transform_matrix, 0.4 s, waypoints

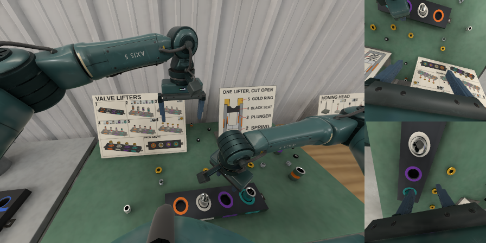R 300 -187 97, 11 -20 -97, 88 48 0, 53. L 446 -49 273, 0 0 -100, 0 100 0, 110. Base. Head -7 38. Camera 115 -11 511, 78 -10 -62, -12 -99 0
right matrix: -0.472 0.875 0.107 0.300 0.853 0.484 -0.196 -0.187 -0.223 -0.001 -0.975 0.097; gripper: 0.053
left matrix: -1.000 0.000 0.000 0.446 0.000 1.000 -0.001 -0.049 0.000 -0.001 -1.000 0.273; gripper: 0.110
base: 0.000 0.000 0.000
head: -0.121 0.663

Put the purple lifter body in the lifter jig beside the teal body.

right matrix: -0.176 0.984 0.041 0.356 0.962 0.181 -0.203 -0.322 -0.207 0.003 -0.978 0.099
left matrix: -1.000 0.000 0.000 0.446 0.000 1.000 0.000 -0.049 0.000 0.000 -1.000 0.273
